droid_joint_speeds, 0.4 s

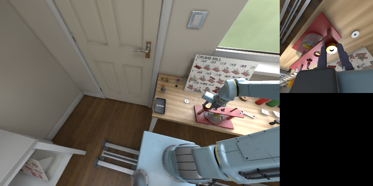R joints 75 27 60 130 -49 48 -153, 385 -167 131, 1 0 -100, 48 87 0, 26. Torso joints 461. Base. Camera 12 202 660, 58 14 -80, 23 -97 0

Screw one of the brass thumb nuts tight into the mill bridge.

[-0.21, -0.16, -0.30, 0.05, 0.28, -0.16, 1.11, 1.00, 0.000, 0.000, 0.000, 0.000]
